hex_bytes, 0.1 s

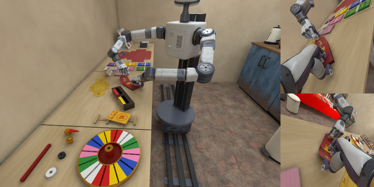R -145 480 1029, 9 99 -10, 66 -13 -74, 20, tips 17 22 106, 17 70 108, 6 43 74, -10 40 66, -21 39 60. L -36 519 910, -17 97 19, 64 25 -72, 12, tips 17 -28 107, 17 -66 108, 6 -43 74, -10 -40 66, -22 -39 60. Base. Camera 525, -2 54 84, 100 4 0

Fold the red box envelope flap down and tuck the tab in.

7FC8517C87B680680CD95800800800800800800800800800800800800800800800800800800800800800DBC800800800800800800800800800800800800800800800800800800
